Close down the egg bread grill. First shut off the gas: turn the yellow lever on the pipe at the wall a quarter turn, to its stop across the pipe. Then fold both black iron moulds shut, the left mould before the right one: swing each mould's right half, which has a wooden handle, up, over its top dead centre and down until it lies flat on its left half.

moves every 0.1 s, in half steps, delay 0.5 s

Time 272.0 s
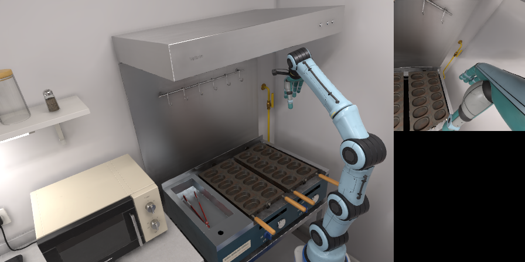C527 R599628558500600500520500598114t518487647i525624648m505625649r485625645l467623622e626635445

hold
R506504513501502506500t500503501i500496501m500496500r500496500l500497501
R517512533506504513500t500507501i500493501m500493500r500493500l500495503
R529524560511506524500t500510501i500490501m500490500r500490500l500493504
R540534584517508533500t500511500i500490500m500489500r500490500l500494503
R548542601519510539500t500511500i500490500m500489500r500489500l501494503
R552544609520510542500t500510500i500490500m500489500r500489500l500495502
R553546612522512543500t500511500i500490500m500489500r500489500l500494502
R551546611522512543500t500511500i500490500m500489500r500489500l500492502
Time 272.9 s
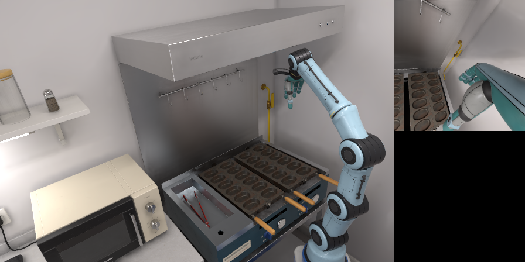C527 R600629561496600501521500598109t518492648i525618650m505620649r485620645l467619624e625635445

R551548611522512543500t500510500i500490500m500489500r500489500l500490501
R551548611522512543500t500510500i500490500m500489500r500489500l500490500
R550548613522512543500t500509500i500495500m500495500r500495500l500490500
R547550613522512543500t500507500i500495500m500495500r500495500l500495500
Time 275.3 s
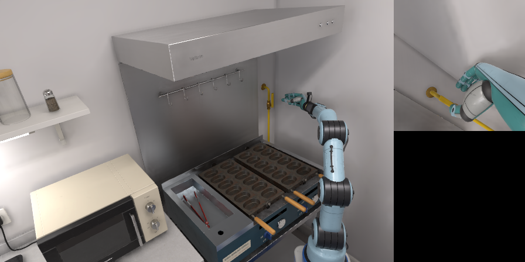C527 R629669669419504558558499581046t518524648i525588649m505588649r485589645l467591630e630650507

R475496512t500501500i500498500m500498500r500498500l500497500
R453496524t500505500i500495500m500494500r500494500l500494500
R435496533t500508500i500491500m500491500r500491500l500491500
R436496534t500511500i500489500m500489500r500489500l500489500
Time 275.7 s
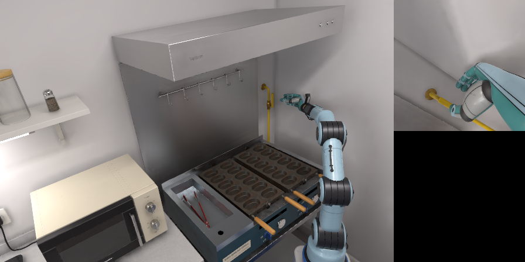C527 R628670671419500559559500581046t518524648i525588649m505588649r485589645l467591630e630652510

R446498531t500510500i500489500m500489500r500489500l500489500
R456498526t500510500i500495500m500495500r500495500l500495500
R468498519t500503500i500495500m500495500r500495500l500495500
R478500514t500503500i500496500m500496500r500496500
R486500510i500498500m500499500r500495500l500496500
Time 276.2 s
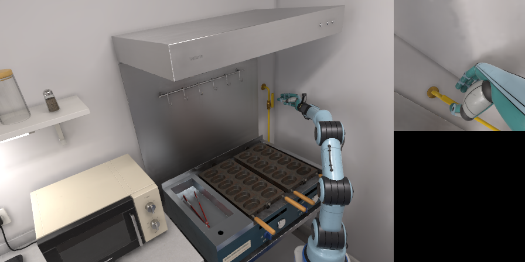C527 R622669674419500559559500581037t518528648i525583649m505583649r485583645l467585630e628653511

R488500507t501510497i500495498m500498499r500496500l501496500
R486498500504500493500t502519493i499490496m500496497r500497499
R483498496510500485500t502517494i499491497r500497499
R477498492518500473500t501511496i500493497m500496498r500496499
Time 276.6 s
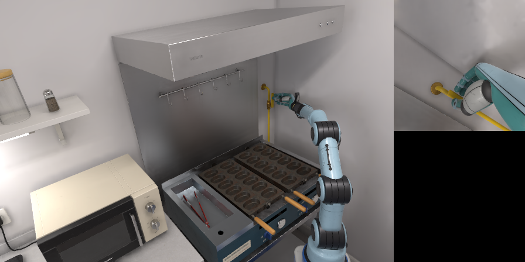C527 R614669679419500559559500581016t518539648i525573649m505573649r485574645l467575630e626654515

R472500488523500465500t501507498i500493498m500496499r500498499l500499500
R468502486525498462500
R468504486527498460500r501497499
R468508486527498460500r501498499
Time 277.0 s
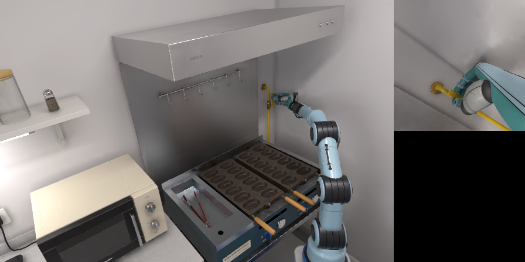C527 R613669680420501560560499580011t518542647i525571649m505572649r485570645l467570630e626655515

R470510487529500459500
R470512487529500459500
R470514487528500458500
R470516487527500460500
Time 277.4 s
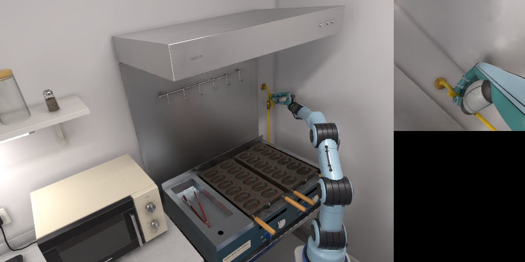C527 R610669678421508560558480579006t518547645i525570649m504571649r485570645l468569630e625657514

R472518488527500460500t501508498r500499500
R473520489527500460500
R475522491528498458500
R474524492528498458500i500493498r500498499l500499500
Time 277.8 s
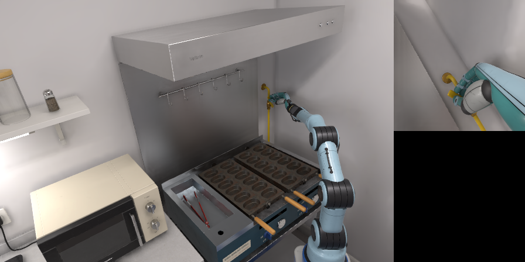C527 R606671676423516562550455574006t518546646i525570649m504571649r485570644l468569630e624660513

R476526493528498458500i500492498m501495499
R477528494527500460500
R479528496527500460500t501509497
R481530497527498460500l500499500
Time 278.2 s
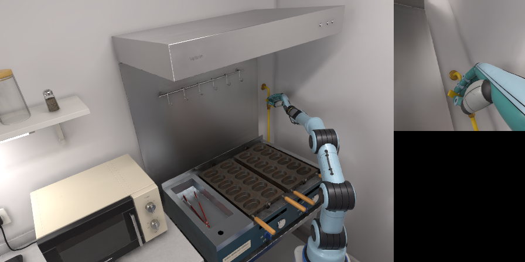C527 R603673673428524565538434566006t518547646i525570649m504571649r485570645l468569630e624663512

R482532498528498458500
R484534499528498458500
R486534500527500460500t501507498i499493498
R487532501524500463500i499494498
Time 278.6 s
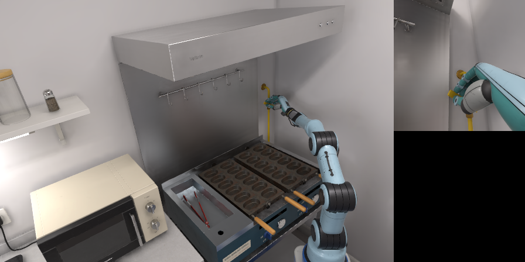C527 R600677672434530569520418554006t518546646i525570649m505570649r485569644l467568630e624666512

R492530502521498468500t500506499m500497499
R492526504518498473500t500505499
R494520506513498480500i500495498r500500501
R494516506t500504499
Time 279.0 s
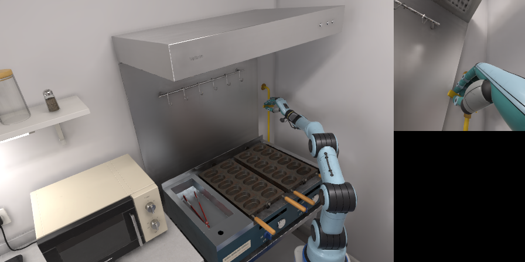C527 R599681671442533574500409541006t519547646i525570649m505570649r485569644l467567630e624669513

Rt500502500i500496499
R496512507499500497500r500499499
R496512507m500497499r500498499
hold
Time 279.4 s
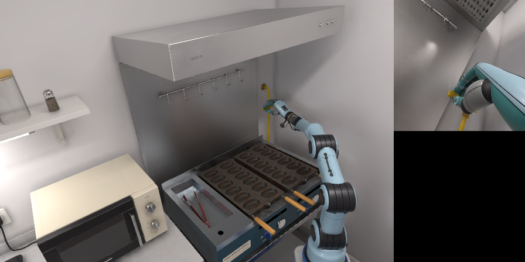C527 R598685670448534578482406529006t518546646i525570649m505570649r485569644l467567630e624671514

Rt499500500m500498499r500500501
R496512507499500502500t499498500i500497499m500499499r500502500l500502500
R496510507497500505500t499490501i500504499m500506499r500508500l499510501
R498510503t499482502i500511500m500507500r500515501l499516501
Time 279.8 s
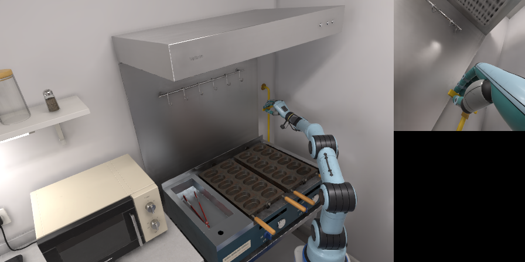C527 R598685670450534580477406525006t519547646i525571650m505571649r485569645l467567630e625672514

R502508497t499479502i500511500m500513500r500510500l500517500e500492500
R512504482t499481501i500511500m500511500r500511500l500512499
R525496455498498499500t500493500l501507499
R532492427497496491500i500503500m500503500
R533494404494492477500r500501500
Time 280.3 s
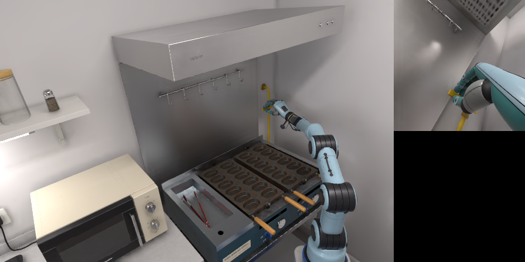C527 R598685670450534580477406526008t519546646i525572649m505572649r485570644l467570630e625672514

R526494385491488463500t500501500
R522498377489486455500
R513498372489484452500
R509500371489484452500
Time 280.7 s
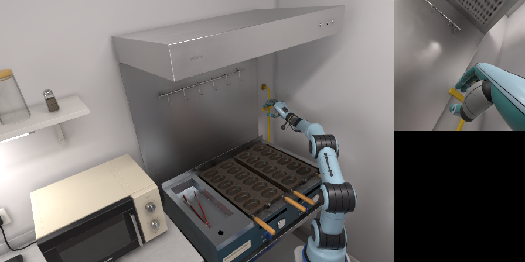C527 R599686668449534579479406527043t518525648i525585649m505585649r485585645l467588630e625670512

R503502370489484452500
R498506369487484451500
R495506370486484452500
R493506370486484452500
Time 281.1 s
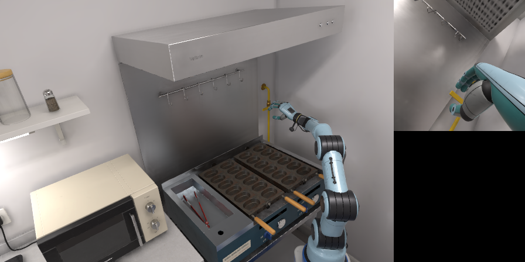C527 R604686651452545575462412528043t518526648i525586649m505586649r485586645l467589630e625664498

R490508371486484452500
R488510370487484451500
R486512370487484451500
R486512370487484451500
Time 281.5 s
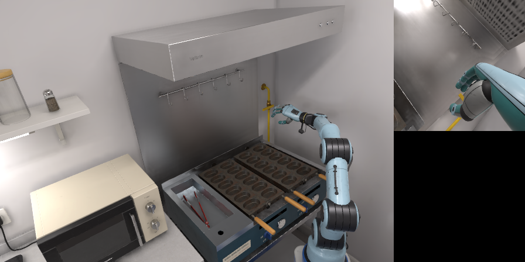C527 R606687630460560569438426528042t518526648i525586649m505586649r485586645l467589630e623658480

R483512371487484451500
R481512370487484451500
R480514371487486451500
R480516371486486452500
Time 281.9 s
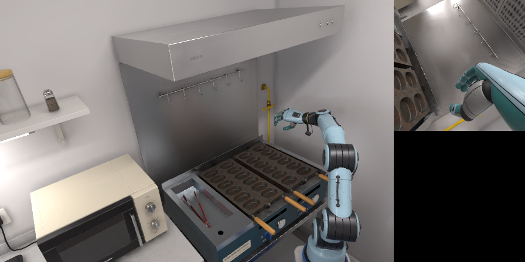C527 R605689608472573562419447526042t518526648i525586649m505586649r485586645l467589630e618654463

R480518371486486452500
R478518370488484453500
R477520372489484452500
R477522372489484452500
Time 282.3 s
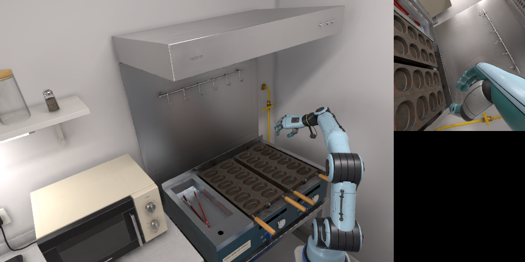C527 R603692587489582556406473521042t518526648i525586649m505586649r485586645l467589630e614654446

R476522374488486453500
R478524377487486455500
R479524383487488458500
R482524394491488460500
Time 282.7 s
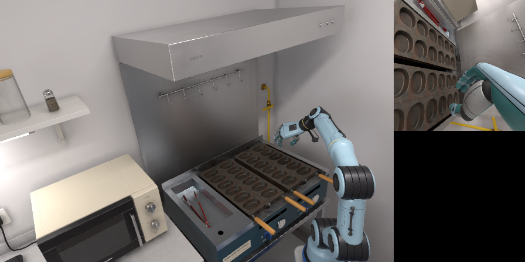C527 R600695566507586551401500514042t518526648i525586649m505586649r485586645l467589630e614656429

R483524400491488463500
R484526408492488466500
R484528412491490467500
R484530415491490470500e615514565
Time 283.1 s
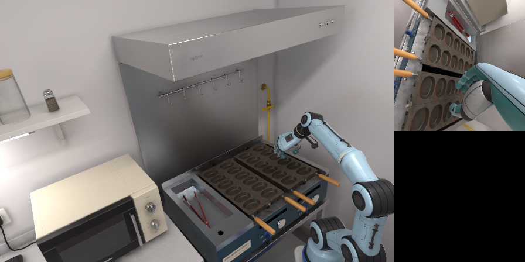C527 R597699545526584548404527505042t518526648i525586649m505586649r485586645l467589630e625661414

R485532418491490470500e606512583
R486536416492490468500
R485542418491490467500
R487552415490490465500
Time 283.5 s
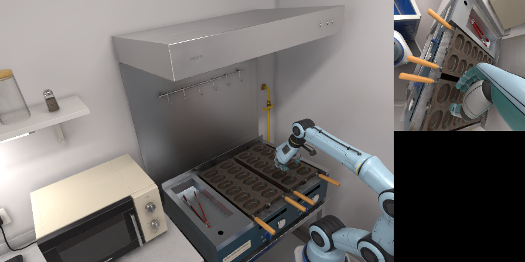C527 R595703528541578546412548497042t518526648i525586649m505586649r485586645l467589630e647664412

R487564415489490462500
R489580418489488459500
R489598426488488456500
R491610441487488458500
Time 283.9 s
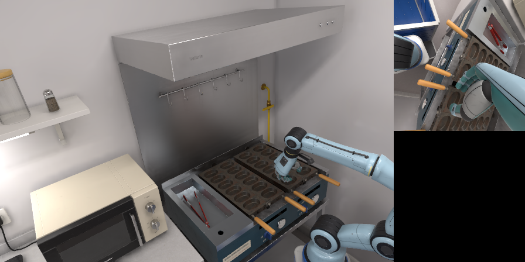C527 R593708514552572546423563490042t518526648i525586649m505586649r485586645l467589630e666667424

R494612458489490462500
R498600474490494472500
R499584487494496484500e457498517
R500560493e477506506
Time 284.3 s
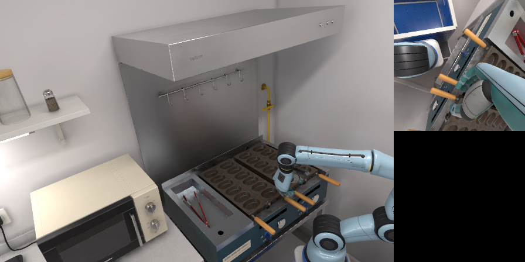C527 R592717500563561547438577483042t518526648i525586649m505586649r485586645l467589630e674665445

R499534497498500499500
hold
hold
hold
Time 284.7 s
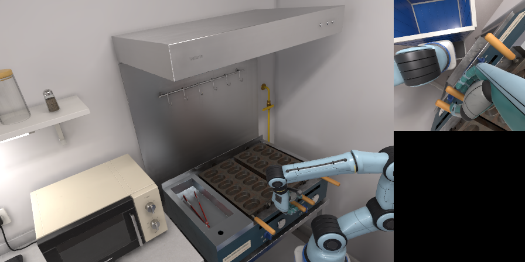C527 R591734492572548549458588476042t518526648i525586649m505586649r485586645l467589630e666661457

R517510514t500501500i500498500m500499500r500498500l500498500
R534522528t500504500i500495500m500495500r500495500l500495500
R546528535i500495500r500495500l500495500
R544530532t500504500i500495500m500495500r500495500l500495500
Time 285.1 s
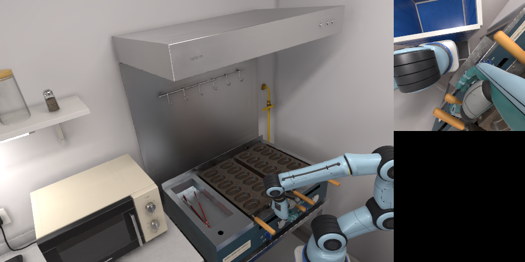C527 R591741492574546549461589474042t518526648i525586649m505586649r485586645l467589630e662661458

R537524524t500503500i500495500m500495500r500495500l500495500
R528520519t500503500i500495500m500495500r500495500l500495500
R520514513t500503500i500495500m500495500r500495500l500495500
R513510509t500504500i500495500m500495500r500495500l500495500
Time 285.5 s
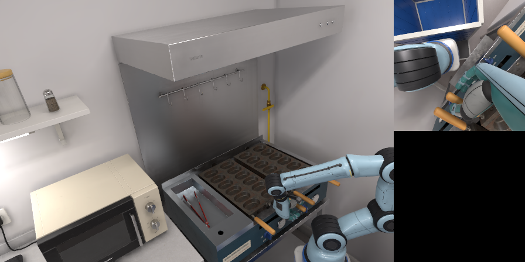C527 R594743494574547548461588474037t518528648i525583649m505583649r485583645l467586630e664662456

R507508504t500504500i500495500m500495500r500495500l500495500
R505506503t500504500i500494500m500495500r500495500l500495500
Rt500504500i500494500m500495500r500494500l500495500
Rt500504500i500494500m500495500r500494500l500495500
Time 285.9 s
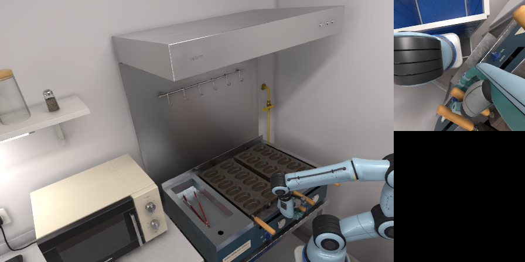C527 R600747498574547548461588474027t518532648i525577649m505577649r485577645l467580630e667665450

R502500501t500504500i500494500m500495500r500494500l500495500
R502498501t500504500i500494500m500495500r500494500l500495500
R503490502501500498500t500504500i500495500m500495500l500495500
R505480503502500497500t499505500m500495500l500496500
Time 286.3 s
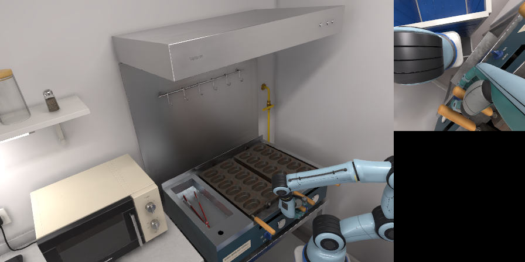C527 R602749499574547549461588474017t518536648i525570649m505571649r485571645l467573630e667665448

R507468504506500492500t499505500
R507460504508500488500t500505500i500498499l501499500
R507448504511500483500t500505500l501497499
R505434503513500484500t500505500
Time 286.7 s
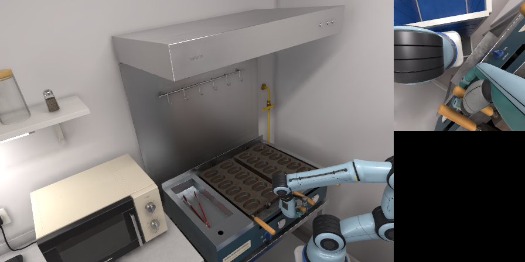C527 R602749500574547549461588474005t518541648i525563650m505565649r485563645l467567630e668666448

R502418501516500484500t501506498i499481495m500498499r501497499l502490498e501492527
R495404497516500487500t502514494i498472492m500494497r501494497
R483398489514500490500t503523489i497466490m501491496r501492497l502488497
R473396479511500495500t503522489i497465489m501491496
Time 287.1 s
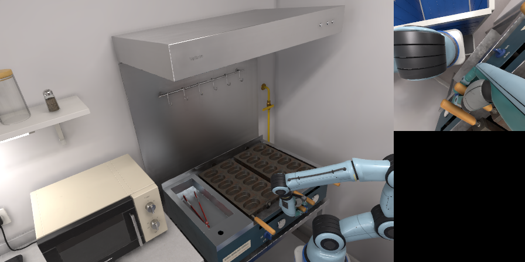C527 R603745500576541550466591476003t518547648i526573652m505561649r485562645l466574632e667664449

R458398472t501514493
R447402465r501495498l502492498
R432414455496498517500m500495497r501495498
R420426447491498525500
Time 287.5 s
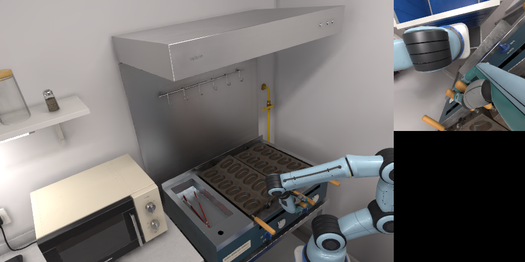C527 R603735500581527553479596483000t519557645i526578653m505561649r485566646l466578632e663662454

R410444440482498534500l502494499
R404462438478498541500
R401480436473498547500
R404494438472500549500t501519491
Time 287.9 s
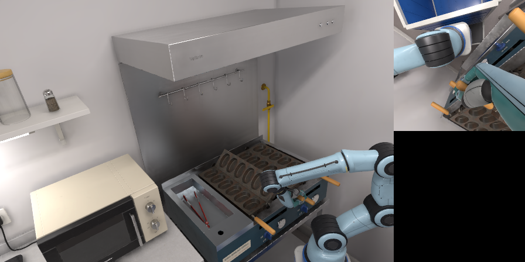C527 R599722497582520553485598487000t521564642i525576653m506557647r485562645l466574631e660658459

R407508441471500548500
R412522444471500548500
R422534451472500546500
R433540456470500545500
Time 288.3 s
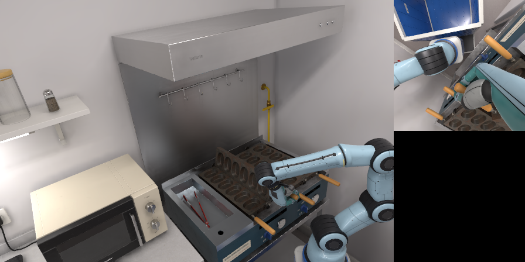C527 R587716489578535551471594480000t520555645i525569652m505555646r485561644l467573631e656655463

R445540463470500545500l500497499e534528482
R453534469469500547500l500497499
R462526475470502549500t501517491
R465502477470502549500
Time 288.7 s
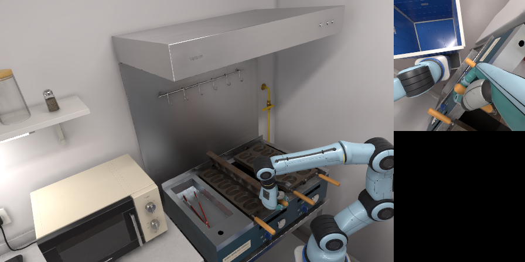C527 R572719480566561544450579466000t520553646i524565651m505555646r486558643l467570630e655654464

R470492480468500551500
R475488483470500552500l501497499
R480488487469500554500
R485486490470502552500
